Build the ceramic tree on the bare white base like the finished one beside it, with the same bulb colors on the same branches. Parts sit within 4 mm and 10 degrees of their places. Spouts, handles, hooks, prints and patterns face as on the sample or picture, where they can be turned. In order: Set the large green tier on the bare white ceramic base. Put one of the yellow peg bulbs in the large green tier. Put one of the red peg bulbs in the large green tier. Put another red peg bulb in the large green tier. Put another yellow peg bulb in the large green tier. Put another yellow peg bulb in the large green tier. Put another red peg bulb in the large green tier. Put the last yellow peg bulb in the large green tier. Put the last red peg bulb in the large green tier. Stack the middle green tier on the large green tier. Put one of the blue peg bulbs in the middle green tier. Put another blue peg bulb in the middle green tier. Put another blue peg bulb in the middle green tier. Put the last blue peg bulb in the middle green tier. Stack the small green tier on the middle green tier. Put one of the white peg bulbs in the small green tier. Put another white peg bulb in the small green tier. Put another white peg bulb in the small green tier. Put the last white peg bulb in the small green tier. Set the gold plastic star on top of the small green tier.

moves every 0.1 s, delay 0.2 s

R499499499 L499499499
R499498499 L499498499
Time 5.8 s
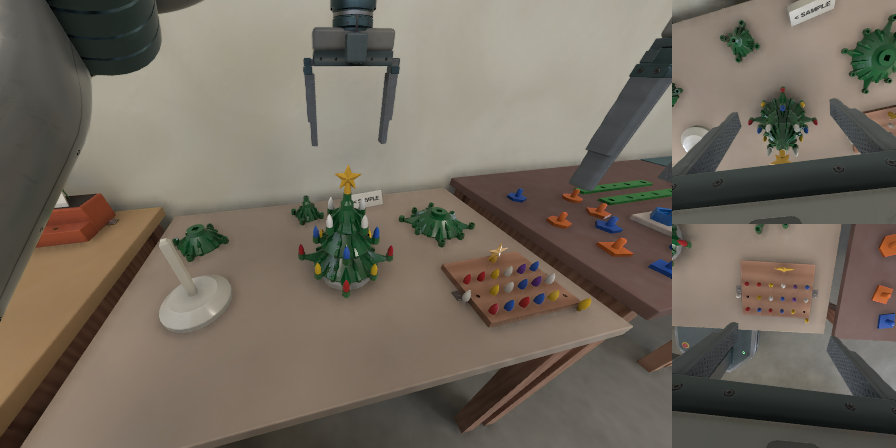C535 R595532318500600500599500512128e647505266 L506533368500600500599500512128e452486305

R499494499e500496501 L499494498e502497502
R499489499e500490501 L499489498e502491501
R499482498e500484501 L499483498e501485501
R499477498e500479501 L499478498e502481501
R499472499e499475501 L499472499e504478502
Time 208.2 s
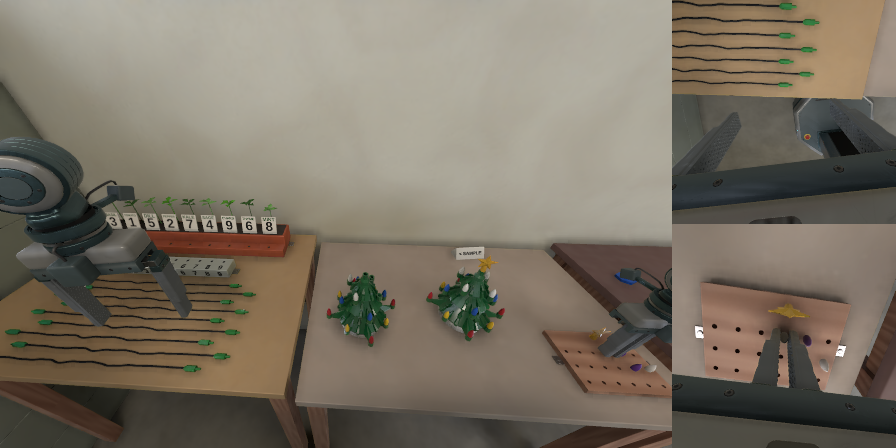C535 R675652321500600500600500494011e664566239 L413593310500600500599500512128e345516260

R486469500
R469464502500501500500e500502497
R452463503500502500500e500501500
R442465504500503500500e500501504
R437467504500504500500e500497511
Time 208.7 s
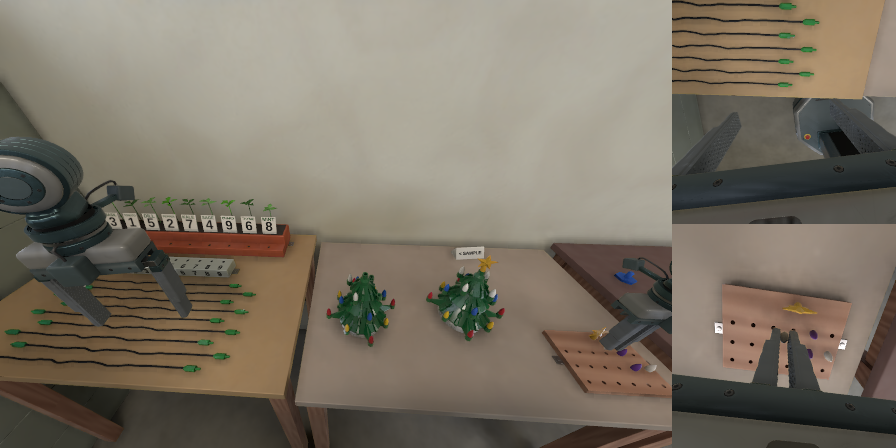C535 R667641322500600500600500493011e664566237 L413592310500600500599500512128e345516260

R435469504500504501500e500496516
R434471504500505501500
R433471504500505501500
R433472505500505501500
R432472505499506501500
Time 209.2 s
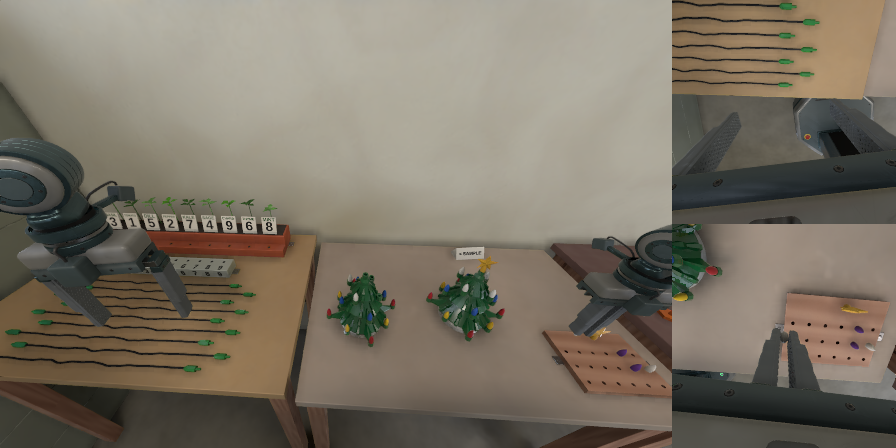C535 R640629324501600501599499487011e665565242 L413593310500600500599500512128e345516260

R432473505499506501500
R432473504499506501500
R432474504500506501500
R432475506500506501500
R432480510500507501500e484472558
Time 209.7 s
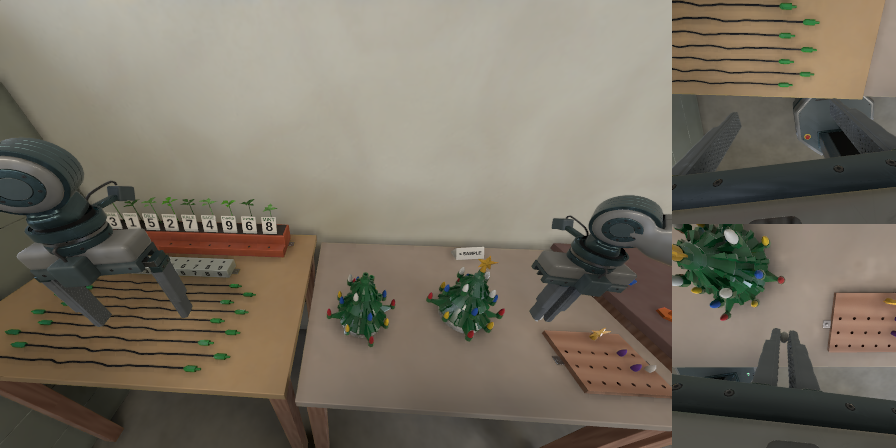C535 R612617326501600500598499478011e663557259 L413593310500600500599500512128e345516260

R432486515500507501500e477468565
R432492520500507501500
R433496524500506501500
R433499526499506502500
R433499527500506502500
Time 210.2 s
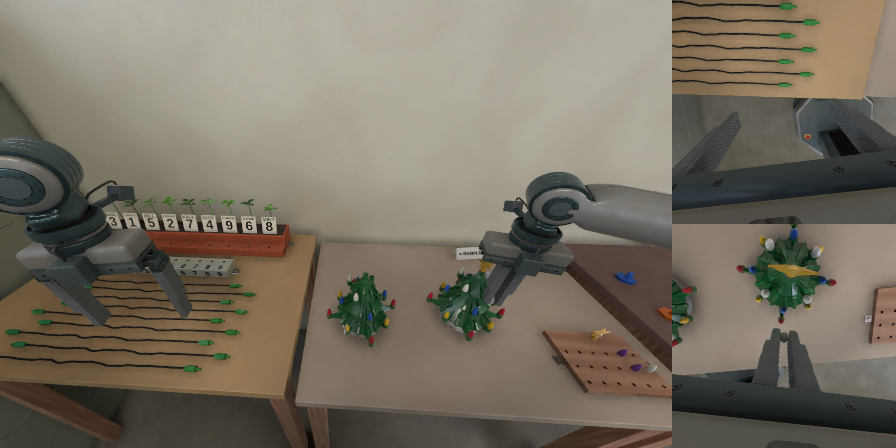C535 R584612333501600500595499469011e654544286 L413593310500600500599500512128e346516260

R433499527500506501500e452479563
R433499527501506501500e447481560
R433500527500506501500e445483556
R434500527501506501500
R435499527501505501500
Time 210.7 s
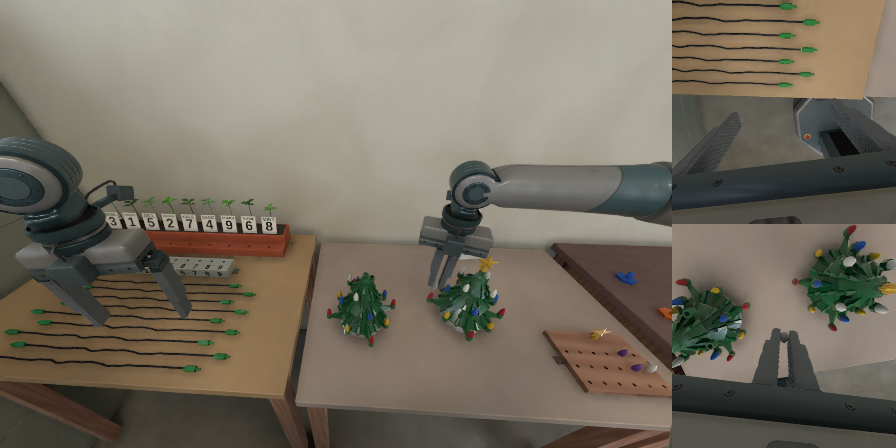C535 R556612345501600499592499460011e633535313 L413593310500600500599500512128e346516259

R435499526501504501500
R441499523500503501500
R451499519500503501500e452497528
R467499513e466498518
R483499507e481497509
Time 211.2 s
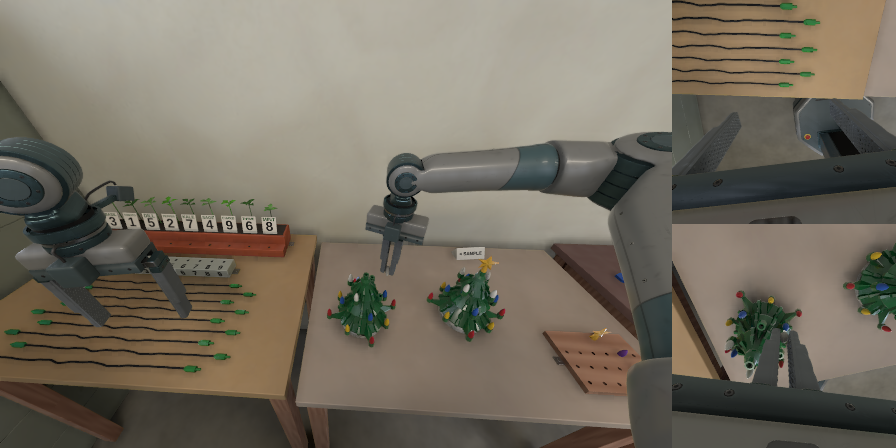C535 R530612356500600499589499455011e610532331 L413593310500600500599500512128e346516259

Re493499503
hold
hold
R501500499501500500500
hold
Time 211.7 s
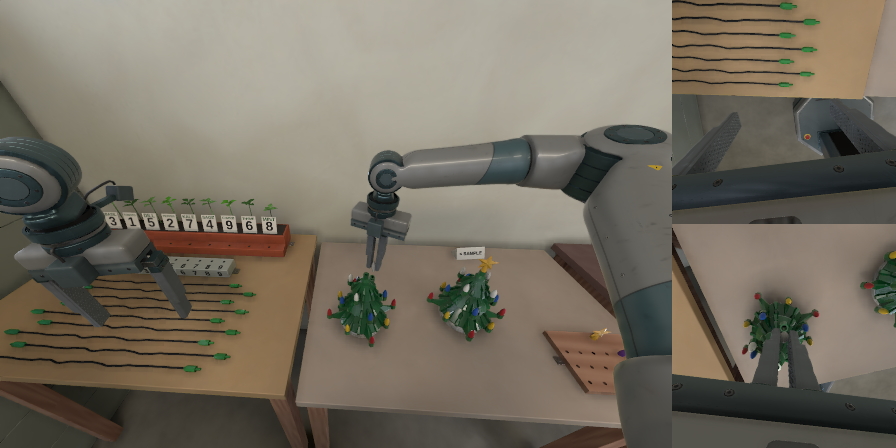C535 R525611358500600500589500454011e605531333 L413593310500600500599500512128e346516259

hold
R500503499501500502500
R500506498502500504500
R500509498
R500509499
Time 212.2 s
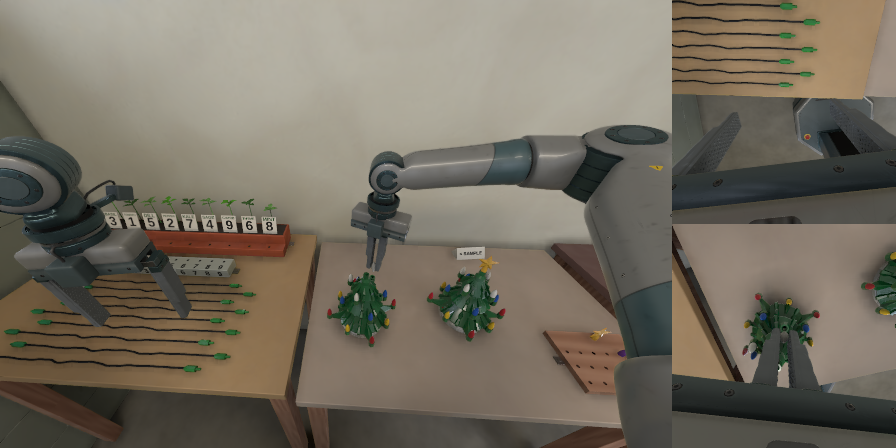C535 R525613358498600501589502454011e607532332 L413593310500600500599500512128e346516259

R500512500
R500514499
R500514499
R501511499
R501507499
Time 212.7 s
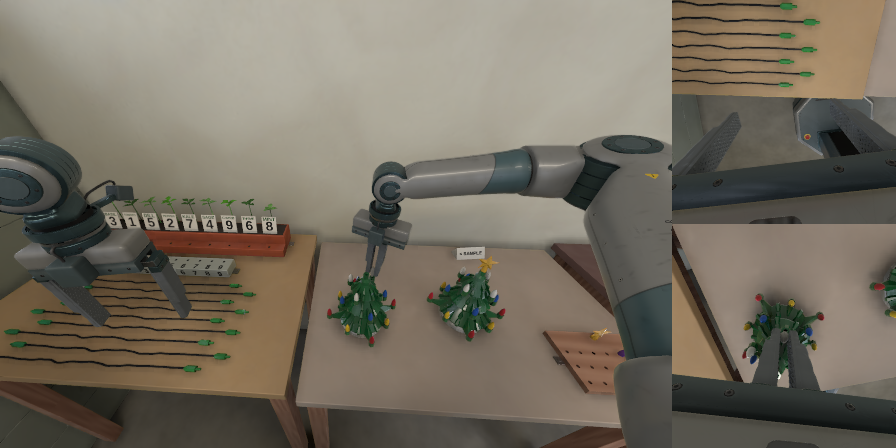C535 R525618358497600502589504454012e607535333 L413593310500600500599500512128e346516259

hold
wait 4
R501500499
R502500499
hold
hold
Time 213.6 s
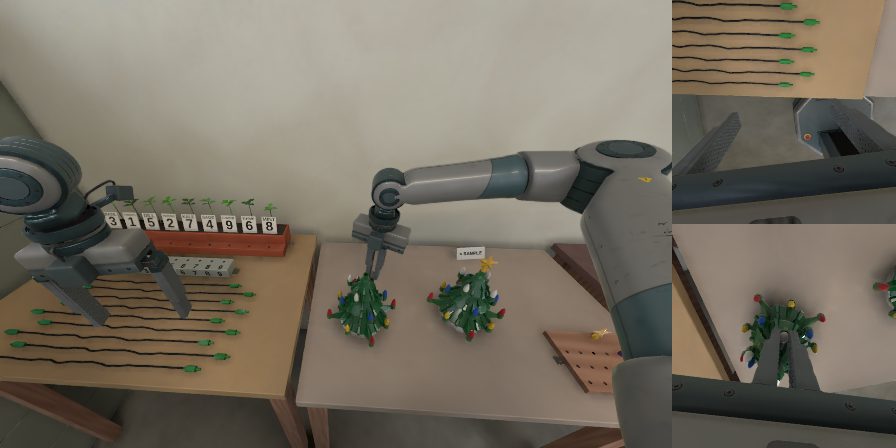C535 R525620358497600502589504454011e607537333 L413593310500600500599500512128e346516259

hold
R501499499500500500510
hold
R500497499
R500486499
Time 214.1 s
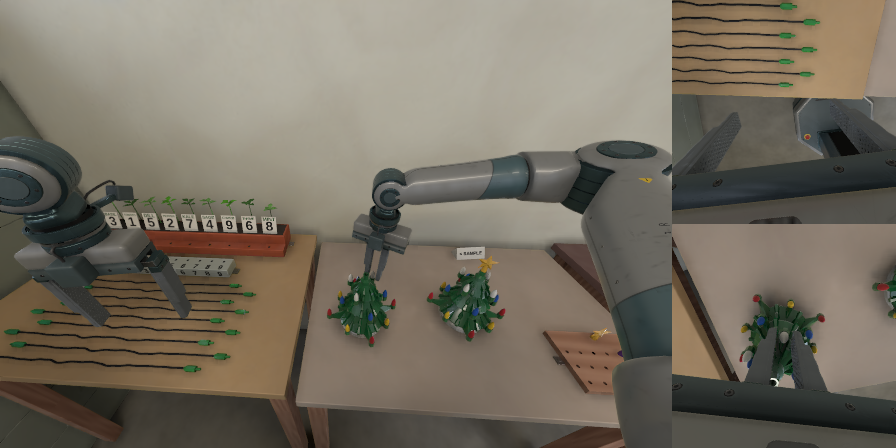C535 R525620358497600502589504454021e608537333 L413593310500600500599500512128e346516259

R502473498
R513465494500499500500
R527466488
R544476480500498500500e541491472
R556487475500497500500e550498465
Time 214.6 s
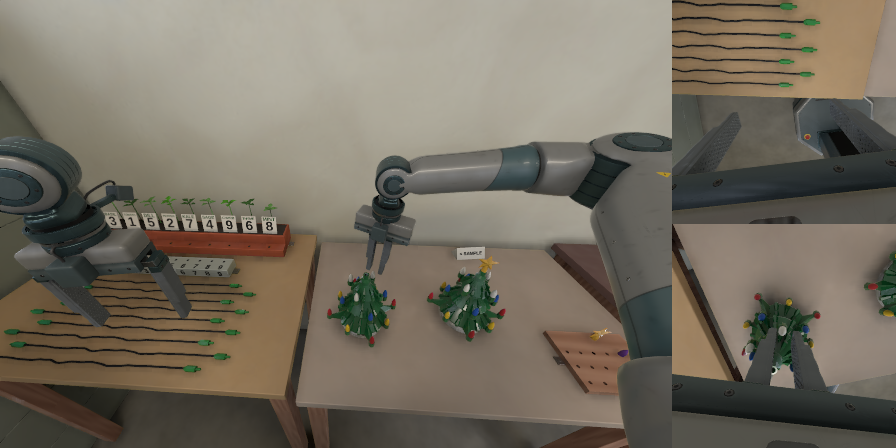C535 R529611356497600502589504454021e612532330 L414593310500600500599500512128e346516259

R562497472499496500500
R564504471499496499500
R564508472499496499500
R564510472500496499500
R564511472500495499500
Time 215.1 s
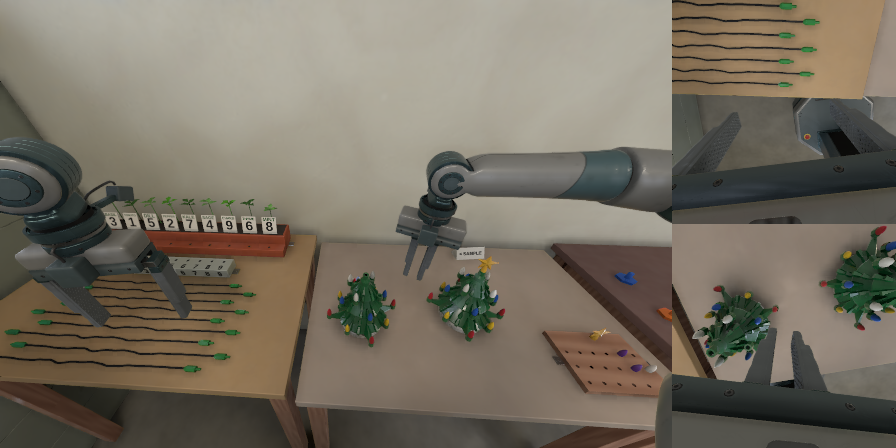C535 R553609345496600502591504459021e634535312 L413593310500600500599500512128e345516259

R563512472500495499500e544522444
R564512473499495499500e540521441
R564512475499495499500
R565512476499494499500
R565512477500494498500
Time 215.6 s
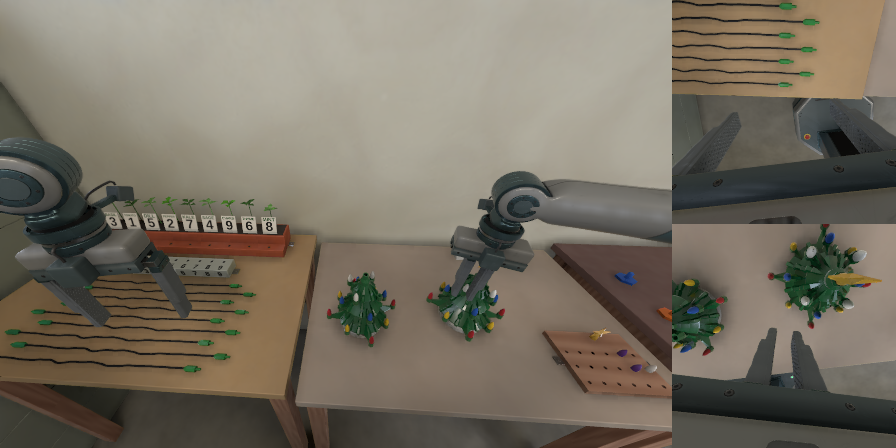C535 R580614334497600501594504466021e654545287 L413593310500600500599500512128e345516259

R566512479500494498500
R565512480500494498500
R566512481500494499500
R566512481500494499500
R567512482500495499500
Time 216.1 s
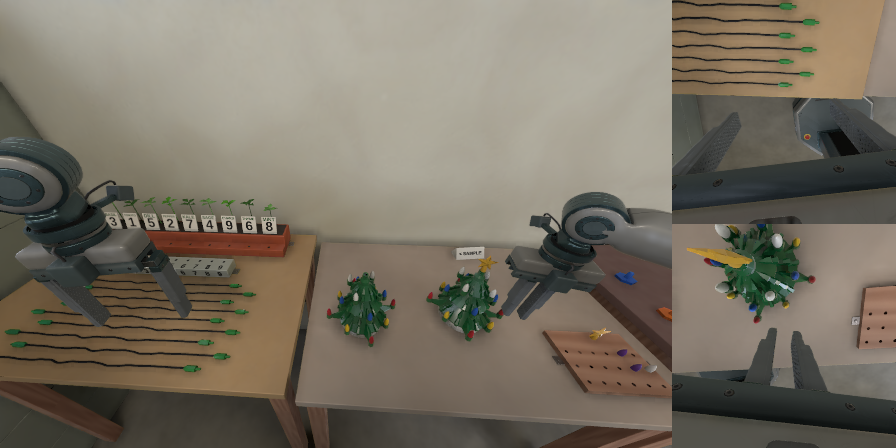C535 R608620326497600501597503475021e663557259 L413593310500600500599500512128e345516260

R567512483500495498500e502520455
R567512485499495498500e501519460
R567512486500494498500e499517465
R567512487500494498500e498514471
R567512488500495498500
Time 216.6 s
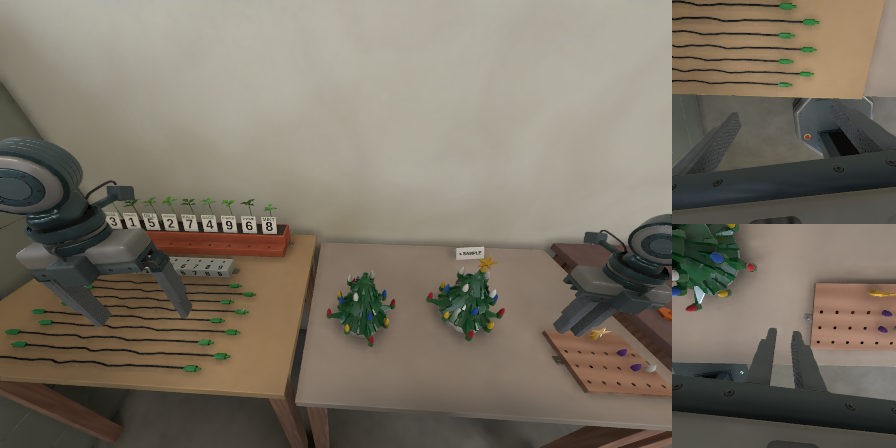C535 R637625319498600500598502482021e665566239 L413593310500600500599500512128e345516260

R567512490500495498500
R568512490500495499500
R567514491500495499500e499503491
R567516491500496498500e499504494
R565521492501497498500
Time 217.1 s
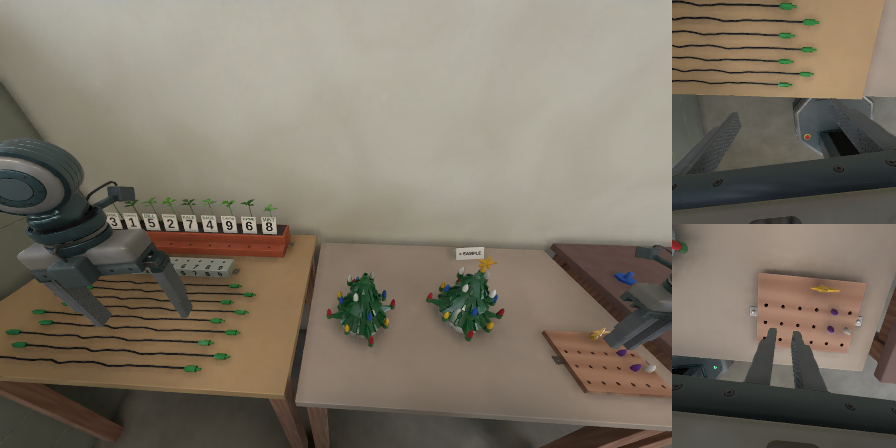C535 R665632314498600500600502490021e664569230 L413593310500600500599500512128e345516260

R561526493501497498500
R550534494
R536540496e501501510
R520538498
R508530500
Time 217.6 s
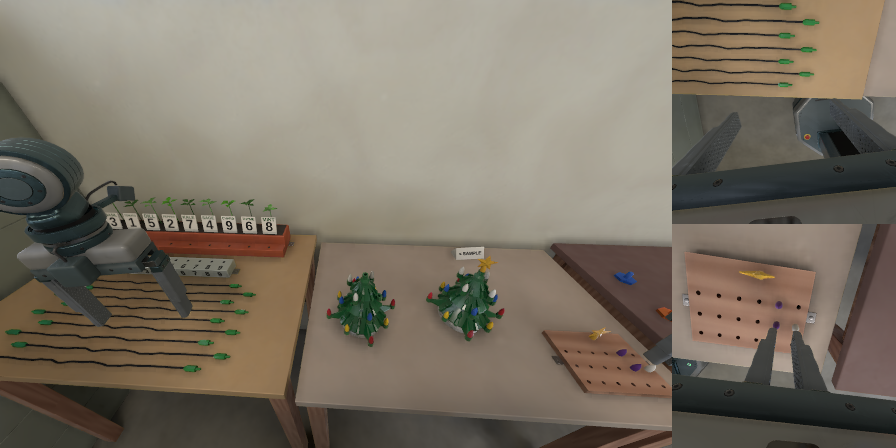C535 R689644311499600500600501494021e664569231 L413593310500600500599500512128e345516260

R502517500
R500507500
hold
hold
hold
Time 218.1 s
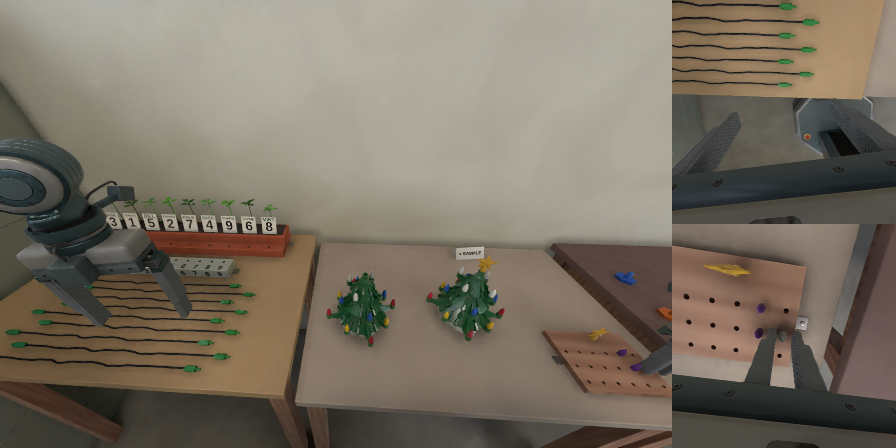C535 R692653311500600500600500494021e664569232 L413593310500600500599500512128e345516260

hold
R499498500
R498498500
R497498500
R498498500
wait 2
R499498499500499500489
hold
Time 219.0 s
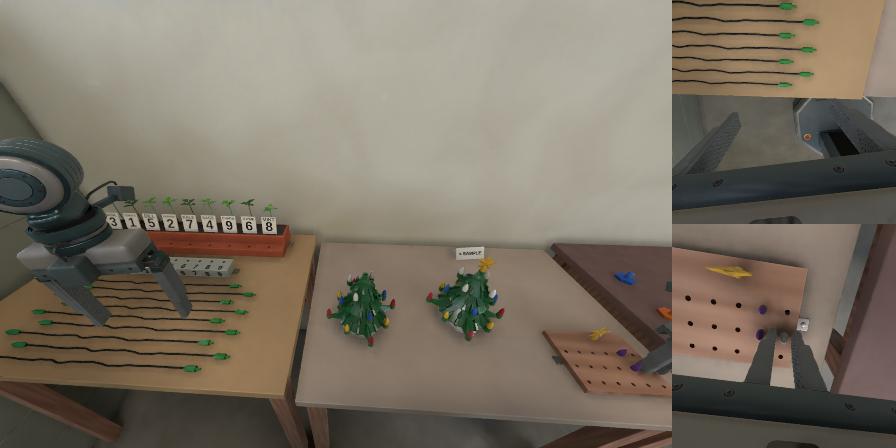C535 R691652312500600500600500494021e664569232 L413593310500600500599500512128e345516260

hold
hold
R500491499
R500478499
R493465500
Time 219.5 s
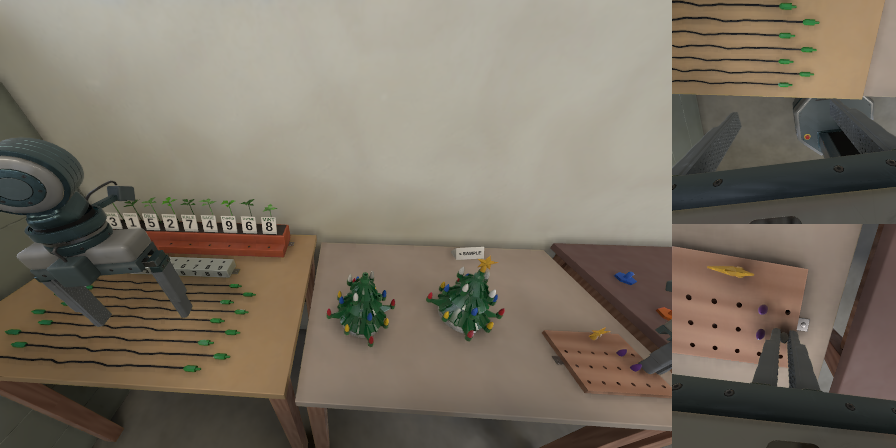C535 R691652312500600500600500495011e664569232 L413593310500600500599500512128e345516260

R483459502500499500500
R467461505500497500500e500501498
R452465508500495500500e500501499
R440470511500494500500e500502502
R434473512500493500500
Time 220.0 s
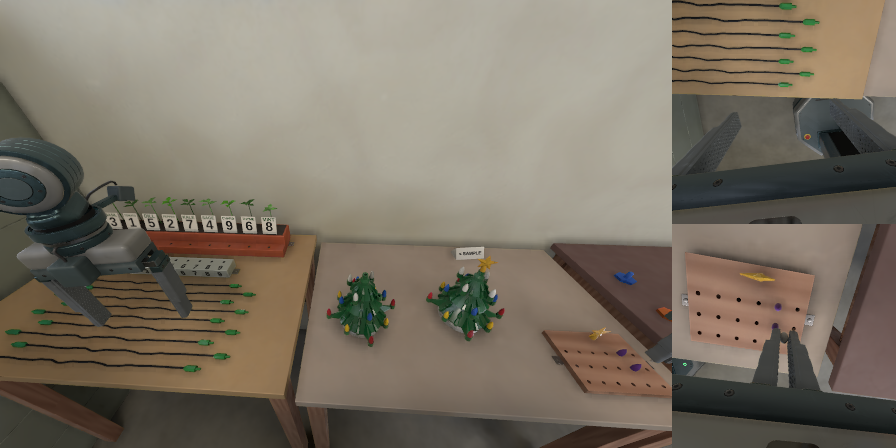C535 R682637313500600500600500498011e664569230 L413593310500600500599500512128e345516260

R432476512499491500500
R431478511499490501500
R431479512499489501500e502493522
R430479512500489501500
R430480512500488501500
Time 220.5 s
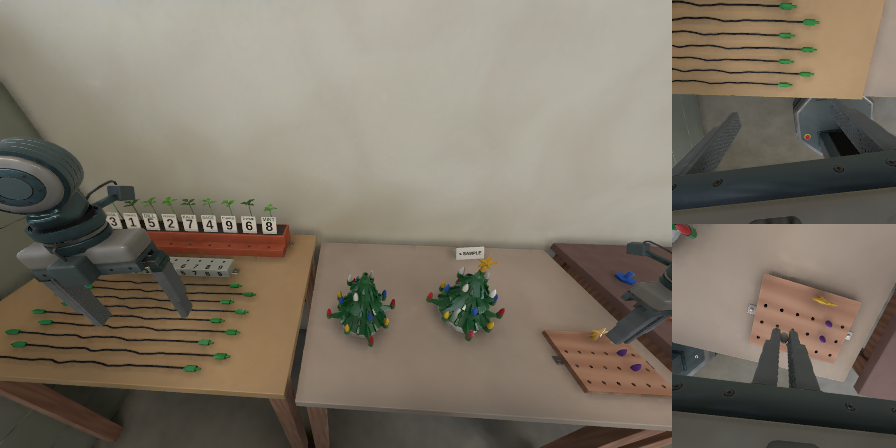C535 R655627319501600500599499510011e664567234 L413593310500600500599500512128e345516260

R430480512500488501500
R430481512500487501500
R430482512500487501500
R430483512500487501500
R429483512499487502500
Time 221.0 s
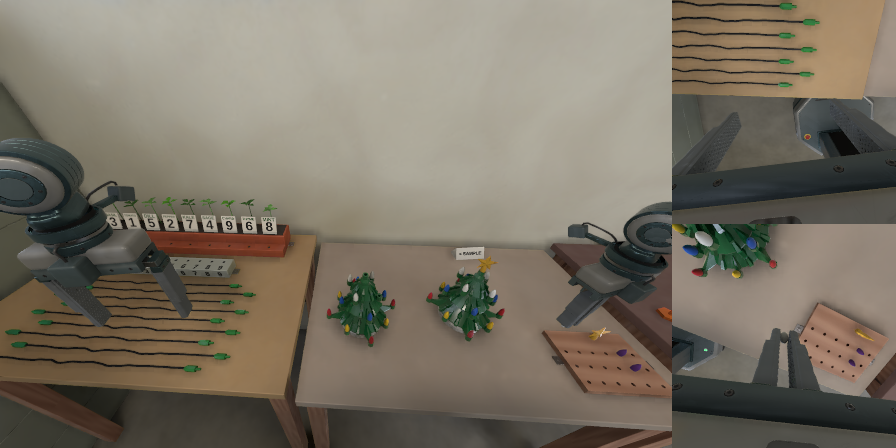C535 R626619324501600501596498528011e664561249 L413593310500600500599500512128e345516260

R429483512499487502500
R429484513500486501500e484474561
R429485512500486501500e479471563
R429486512500486501500
R429487512500487501500
